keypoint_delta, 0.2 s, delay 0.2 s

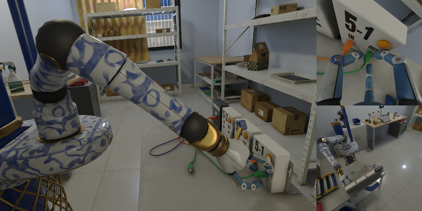R 251 372 443, 74 67 7, 7 2 -100, 33, tips 0 -25 147, 19 12 146, -21 13 146. Base. Camera 1224, -2 32 95, 100 8 0

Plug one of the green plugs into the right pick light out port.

R492474507502505495491509477t500500500i513504504m500500500 B500500500
